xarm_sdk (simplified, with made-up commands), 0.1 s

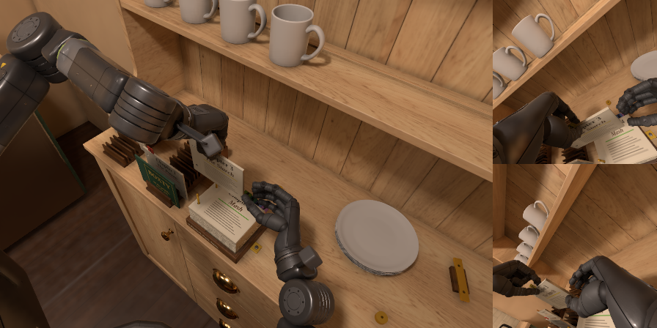R 482 -47 212, -17 99 0, 99 17 0, 19, tips 15 30 124, 21 64 126, 4 64 125, -12 64 122, -28 66 110. L 464 50 267, 11 3 -99, -96 -25 -11, 0, tips 15 -39 124, 16 -54 125, 6 -45 62, -10 -43 56, -22 -42 51. Base. Camera 219 -300 726, 45 47 -76, 75 -66 3
right.set_servo_cartesian([482.1, -47.4, 211.6, 6.8, -89.8, -87.0])
right.set_gripper_position(168)
right.move_thumb(14.9, 29.9, 124.3)
right.move_index(21.0, 63.6, 125.6)
right.move_middle(3.9, 64.1, 125.0)
right.move_ring(-12.3, 64.3, 121.6)
right.move_little(-27.6, 66.2, 109.6)
left.set_servo_cartesian([463.9, 50.5, 267.2, -173.6, 0.0, -75.6])
left.set_gripper_position(0)
left.move_thumb(14.8, -39.2, 123.7)
left.move_index(16.4, -54.0, 124.9)
left.move_middle(6.2, -45.2, 62.4)
left.move_ring(-10.0, -43.0, 55.7)
left.move_little(-21.7, -41.5, 51.0)
base.move(0.0, 0.0, 0.0)

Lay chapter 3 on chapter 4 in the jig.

right.set_servo_cartesian([481.5, -46.7, 211.5, -1.0, -89.8, -79.2])
right.set_gripper_position(165)
right.move_thumb(14.9, 30.0, 124.3)
right.move_index(21.0, 63.7, 125.5)
right.move_middle(4.0, 63.3, 125.1)
right.move_ring(-12.2, 64.4, 122.1)
right.move_little(-27.5, 66.3, 109.6)
left.set_servo_cartesian([464.1, 50.6, 267.2, -173.6, 0.0, -75.6])
left.set_gripper_position(2)
left.move_thumb(16.8, -51.2, 119.6)
left.move_index(19.0, -42.1, 120.3)
left.move_middle(6.1, -45.2, 62.3)
left.move_ring(-10.1, -43.3, 55.5)
left.move_little(-21.2, -40.9, 51.7)
base.move(0.0, 0.1, 0.0)
